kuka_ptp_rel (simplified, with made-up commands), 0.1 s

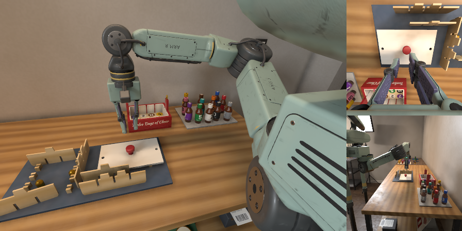R joints 26 111 -75 111 -65 95 -92, 577 238 136, -1 -1 -100, -1 100 -1, 22. Torso joints 619. Base. Camera 131 222 418, 83 -24 -50, -26 -97 3

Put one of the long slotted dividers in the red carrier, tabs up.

PTP_REL {A1 -3.65, A2 0.14, A3 -1.54, A4 -1.78, A5 -0.53, A6 -0.65, A7 1.43}
